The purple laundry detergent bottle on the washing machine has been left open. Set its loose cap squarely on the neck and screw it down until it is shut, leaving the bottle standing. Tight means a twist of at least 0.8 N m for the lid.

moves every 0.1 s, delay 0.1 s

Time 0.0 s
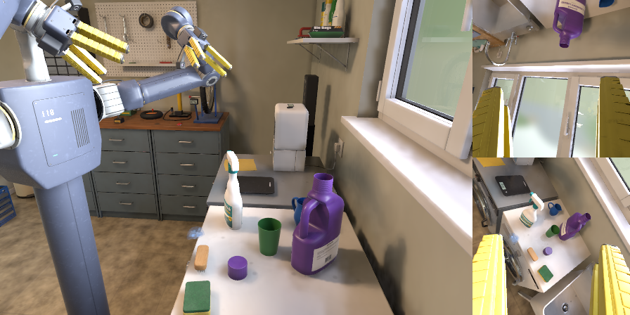C521 R427513436569561538568461438110e399522341 L483517493557558442555526579110e466529598

hold
R504506495 L503503494498497500500
R511515488501500500500 L508508485494491500500
R519525480503500500500 L511516475490486500500
R526533475503500500500 L513524469488483500500
R530537473504500499500 L513529466487482500500
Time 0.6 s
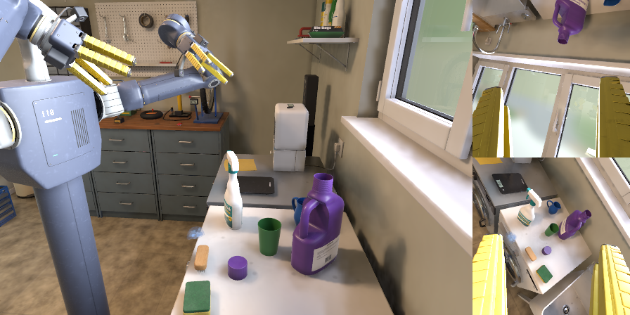C521 R433521430569560540568463437110e396532337 L487522485566552445542535584110e470530593

R533539472505500499500 L512534464487483500500e520505460
R529536476505501499500 L509531468489486500500e510486470
R523529482504501499500 L506526475493490501500e499461483
R519523486503501500500 L504522481495492501500e491445487
R520523486503500500500 L504522482495493502500e487439482
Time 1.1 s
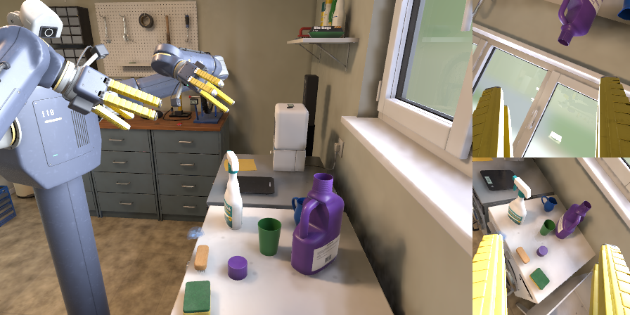C521 R449540416570556545568468434110e384564329 L492539467579542456518553583110e475518574

R524528484504500499500 L505527479495493504500e485437470
R528531482505501499500 L506532476495493505492e484439456
R532535480506501500500 L507537474496493506500e490456449
R534539479507500500500 L506540473497493508482e501485449
R536541479508500500500 L506543472497494510500e511509456
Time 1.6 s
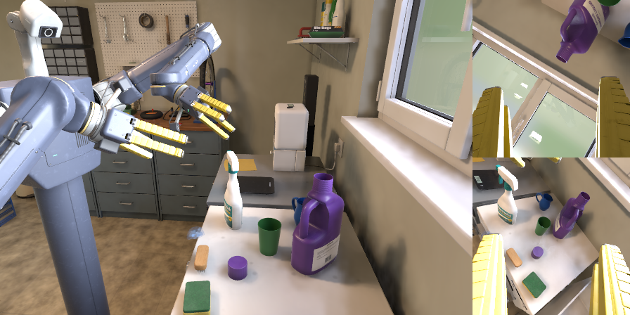C521 R465559406570551550568474431110e376584330 L495558453580546462502561579110e471494550

R537541480508500500500 L505545472498496512475e516523465
R538541481507500500500e497535516 L505546473500498513500e517530472
R538542481507500500500 L504546474502499515490e516534477
R538542482507500500500 L504547475503500517500e514535481
R538541483507500501500 L503547476504501518500e513536483
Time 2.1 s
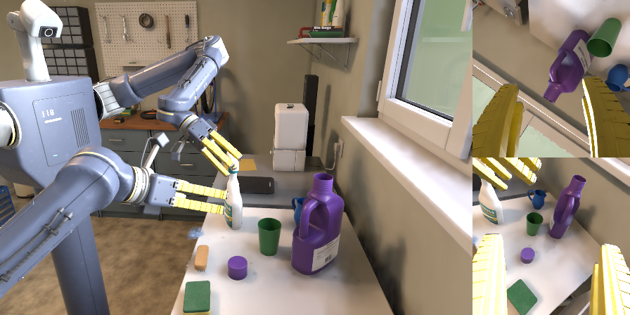C521 R483580396569544558569484430110e375600337 L497581439570564467484559579080e477507536

R539541484507500501500 L503548478506502519500e511535484
R539541485507500501500 L503549480507504521500e509534483
R539542487506500501500 L503549483509504523500
R540542488505500500500 L503549485512505524500
R539541489505500501500 L503547487513505523500
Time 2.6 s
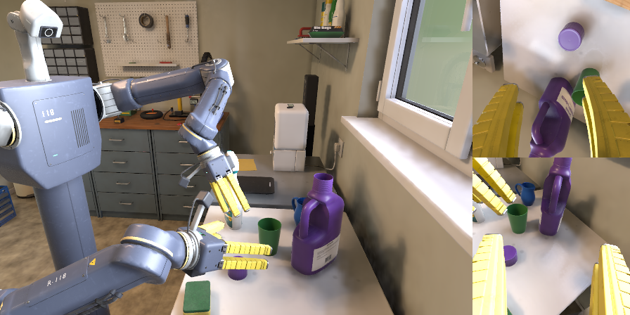C521 R504603387567538564571494429110e382610347 L499608428538590477468536588080e483525525

R537540492504500501500 L502544490514505523500
R534536495503500501500 L501540494513505520500
R530531498 L501536497511504515500
R525526502501501500500 L502530499507503509500
R521521506 L502525500503501504500
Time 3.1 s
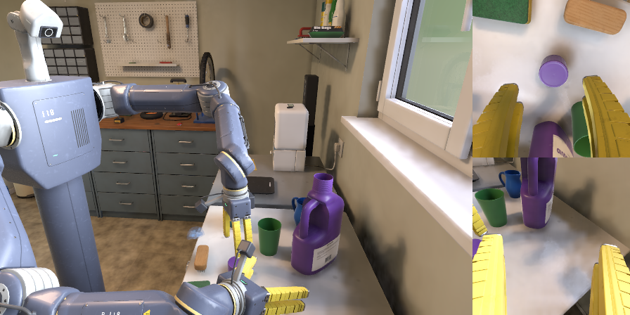C521 R524625383566534567571500430110e400609362 L500632424500600500469501595080e480545504

R513513506 L502517502
R506504503
hold
hold
L500502500
